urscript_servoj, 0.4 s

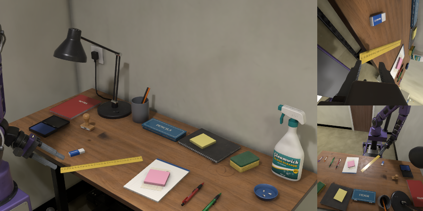R joints -45 37 8 145 -88 55 92, 321 91 43, 56 -51 -65, 48 -43 76, 40. Torso joints 44. Camera -397 -1036 912, 67 59 -45, 65 -76 -2
servoj([-0.7779, 0.6453, 0.1449, 2.5280, -1.5317, 0.9529, 1.6027])
rq_move(129)
set_torso([0.044])

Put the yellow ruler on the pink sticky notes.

servoj([-0.9721, 0.9055, 0.1282, 2.4363, -1.4533, 1.2301, 1.7909])
rq_move(183)
